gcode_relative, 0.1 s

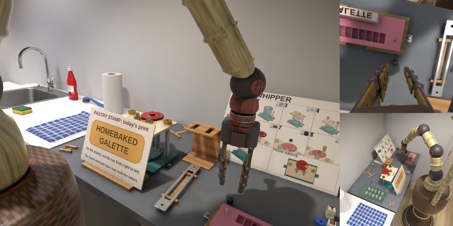R 471 -374 72, -1 1 -100, -21 98 1, 39. Base. Camera -62 -515 448, 78 53 -33, 57 -82 3

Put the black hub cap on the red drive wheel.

G91 G1 X0.1 Y-0.2 Z-0.7 A0.0 B0.0 C-0.4 S39.1
